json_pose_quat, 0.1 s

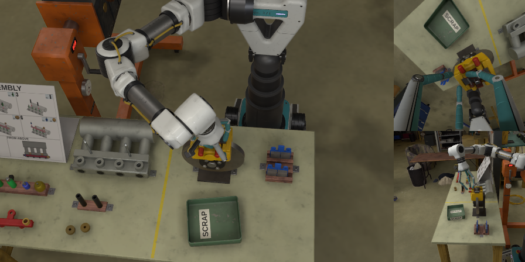R 507 -101 1051, -25 12 -96, -83 -53 15, 38, tips 0 -25 200, 22 13 200, -22 13 200. Camera 1211 54 2319, -50 -16 -85, -17 98 -8
{"arm": {"position": [0.507, -0.101, 1.051], "rotation": [0.006, 0.864, -0.484, -0.139], "gripper": 0.038, "thumb": [0.000, -0.025, 0.200], "index": [0.022, 0.013, 0.200], "middle": [-0.022, 0.013, 0.200]}}

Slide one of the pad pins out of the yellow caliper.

{"arm": {"position": [0.507, -0.102, 1.040]}}
